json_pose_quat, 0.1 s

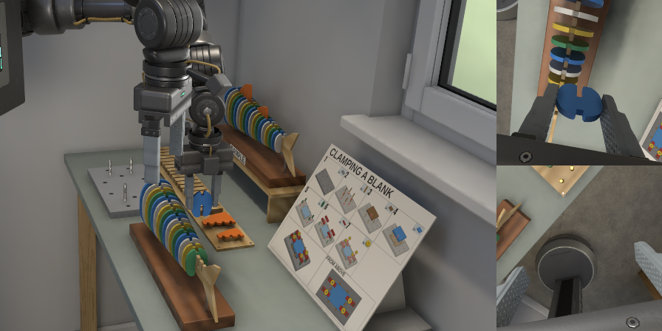R 581 -252 442, 0 0 -100, 0 -100 0, 110. L 558 93 221, 0 0 -100, 83 55 0, 43. Base. Camera 870 -1209 835, -16 92 -37, 98 19 7
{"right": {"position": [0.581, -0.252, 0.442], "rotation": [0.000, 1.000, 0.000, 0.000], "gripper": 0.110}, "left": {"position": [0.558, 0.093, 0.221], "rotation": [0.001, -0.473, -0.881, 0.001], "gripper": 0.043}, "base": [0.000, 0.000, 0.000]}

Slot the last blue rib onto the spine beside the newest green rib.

{"left": {"position": [0.571, 0.043, 0.217], "rotation": [-0.001, -0.474, -0.881, 0.001], "gripper": 0.037}}
